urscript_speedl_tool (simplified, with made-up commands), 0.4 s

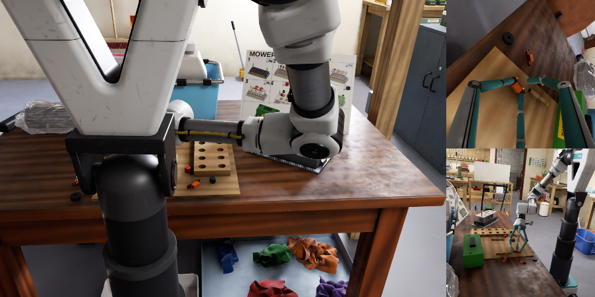R -318 567 893, -68 71 20, -9 -35 93, 36, tips 0 -24 200, 21 12 199, -22 13 200. Base. Camera 596, 0 47 88, 100 0 0

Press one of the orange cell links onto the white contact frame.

speedl(in_tool([0.000, 0.000, 0.000, 0.00, 0.00, 0.00]), a=5)
rq_move(224)
set_thumb([0.000, 0.029, 0.000])
set_index([0.030, 0.018, 0.001])
set_middle([0.026, -0.018, -0.001])
set_base([0.000, 0.000, 0.000])
